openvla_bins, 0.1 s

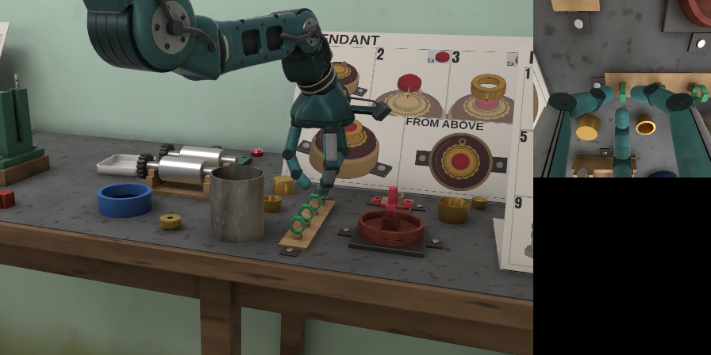R 84 6 919, -1 96 29, -74 19 -65, 24, tips 0 -21 153, 18 10 153, -17 10 153. Base. Camera 317, 1 -96 -29

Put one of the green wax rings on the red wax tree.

128 128 128 128 128 128 43 128 128 128 128 128 128 128 128 128 128 128 128
